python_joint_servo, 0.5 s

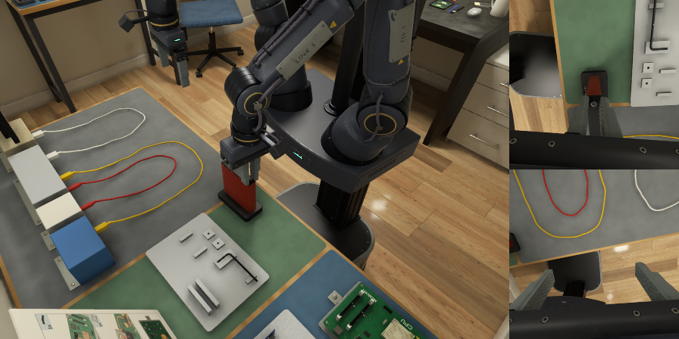R joints -3 9 10 103 -22 74 21, 394 -208 237, 0 0 -100, 0 -100 0, 110. L joints -53 28 -45 113 0 51 102, 391 134 136, 0 0 -100, 100 0 0, 14. Torso joints 502. Base. Camera 671 565 699, -39 -57 -72, -82 57 -1
right.servo_j([-0.056, 0.157, 0.180, 1.802, -0.383, 1.292, 0.361])
right.gripper.move(0.110)
left.servo_j([-0.933, 0.485, -0.780, 1.970, -0.007, 0.887, 1.780])
left.gripper.move(0.014)
torso.move(0.502)
base.move(0.000, 0.000, 0.000)

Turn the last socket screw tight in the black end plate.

left.servo_j([-1.143, 0.635, -1.095, 1.974, 0.263, 0.907, 2.636])
left.gripper.move(0.000)
